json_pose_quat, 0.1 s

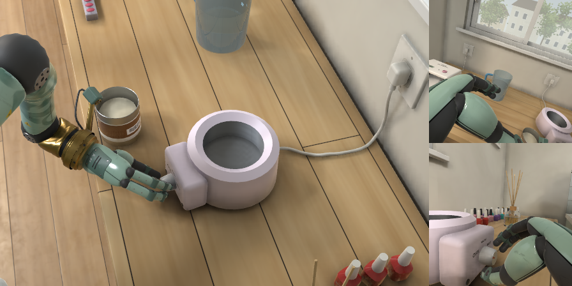R 389 -311 35, 45 -66 -60, -56 -73 38, 34, tips 13 16 105, 20 62 105, 5 63 105. L 444 33 282, -15 -87 -46, -99 17 0, 81, tips 13 10 103, 18 -89 104, 3 -89 105. Camera -30 -603 769, 56 27 -78, 47 -88 4
{"right": {"position": [0.389, -0.311, 0.035], "rotation": [0.300, 0.869, -0.208, 0.333], "gripper": 0.034, "thumb": [0.013, 0.016, 0.105], "index": [0.020, 0.062, 0.105], "middle": [0.005, 0.063, 0.105]}, "left": {"position": [0.444, 0.033, 0.282], "rotation": [0.394, 0.552, -0.654, 0.335], "gripper": 0.081, "thumb": [0.013, 0.010, 0.103], "index": [0.018, -0.089, 0.104], "middle": [0.003, -0.089, 0.105]}}

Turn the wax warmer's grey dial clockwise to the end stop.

{"right": {"position": [0.393, -0.316, 0.032], "rotation": [0.300, 0.869, -0.207, 0.334], "gripper": 0.026, "thumb": [0.013, 0.020, 0.105], "index": [0.020, 0.058, 0.105], "middle": [0.005, 0.058, 0.105]}, "left": {"position": [0.443, 0.033, 0.282]}}
